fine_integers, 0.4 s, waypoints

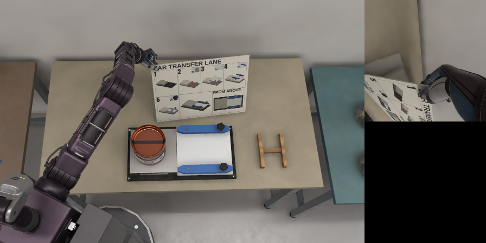R 41 -740 242, -77 -7 -64, 47 -74 -48, 0, tips 13 34 104, 20 43 105, 6 43 105, -8 34 49, -18 33 44. Base. Camera -371 -57 1608, 14 -35 -93, -90 -43 3
4108,-74045,24243,-24459,-9990,11887,0,1304,3360,10413,2043,4286,10540,570,4334,10506,-821,3415,4933,-1790,3329,4436,0,0,0

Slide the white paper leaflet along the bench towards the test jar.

12294,-70277,24256,-24485,-9835,11836,0,1794,6663,8446,1484,2572,9657,330,2709,9507,-823,3518,4797,-1783,3442,4296,-11,-2,0
